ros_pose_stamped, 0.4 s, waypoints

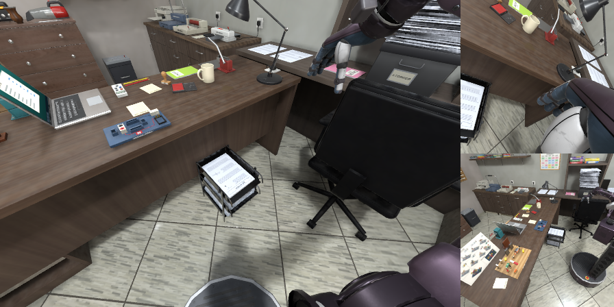R 459 -316 291, 0 0 -100, 100 0 0, 81, tips 13 -10 103, 18 89 104, 3 90 105, -11 90 102, -24 88 86. Base. Head -13 46. Camera 129 -20 443, 68 -15 -72, -22 -98 0
pose: {position: {x: 0.4591, y: -0.3161, z: 0.2907}, orientation: {x: -0.707, y: -0.708, z: 0.000, w: 0.001}}
gripper: {position: 0.0806}
thumb: {thumb_x: 0.0125, thumb_y: -0.0103, thumb_z: 0.1033}
index: {index_x: 0.0178, index_y: 0.0890, index_z: 0.1043}
middle: {middle_x: 0.0033, middle_y: 0.0896, middle_z: 0.1053}
ring: {ring_x: -0.0106, ring_y: 0.0899, ring_z: 0.1022}
little: {little_x: -0.0236, little_y: 0.0878, little_z: 0.0858}
base: {forward: 0.0000, left: 0.0000, turn_left: 0.000}
head: {pan: -0.219, tilt: 0.799}

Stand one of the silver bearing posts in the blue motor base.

pose: {position: {x: 0.4588, y: -0.3159, z: 0.3366}, orientation: {x: -0.707, y: -0.708, z: 0.000, w: 0.000}}
